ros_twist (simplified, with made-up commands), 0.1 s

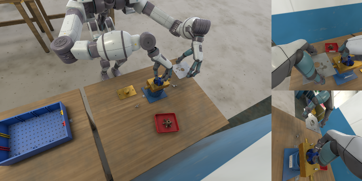R 854 39 179, 28 -15 -95, 64 76 6, 12, tips 21 38 153, 33 68 155, 9 72 154. L 866 207 210, -2 -42 -91, -100 5 -1, 107, tips 21 5 153, 33 -124 156, 9 -122 155. Base. Camera 1182 -387 823, -41 32 -85, 47 88 10

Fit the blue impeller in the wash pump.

right_twist: {linear: {x: 0.003, y: -0.009, z: -0.046}, angular: {x: 0.00, y: 0.00, z: 0.00}}
right_gripper: {position: 0.000}
right_thumb: {thumb_x: 0.000, thumb_y: 0.000, thumb_z: 0.000}
right_index: {index_x: 0.000, index_y: 0.000, index_z: 0.000}
right_middle: {middle_x: 0.000, middle_y: 0.000, middle_z: 0.000}
left_twist: {linear: {x: 0.000, y: 0.000, z: 0.000}, angular: {x: 0.00, y: 0.00, z: 0.00}}
left_gripper: {position: 0.092}
left_thumb: {thumb_x: 0.000, thumb_y: 0.000, thumb_z: 0.000}
left_index: {index_x: 0.000, index_y: 0.000, index_z: 0.000}
left_middle: {middle_x: 0.000, middle_y: 0.000, middle_z: 0.000}
cmd_vel: {linear: {x: 0.000, y: 0.000}, angular: {z: 0.00}}
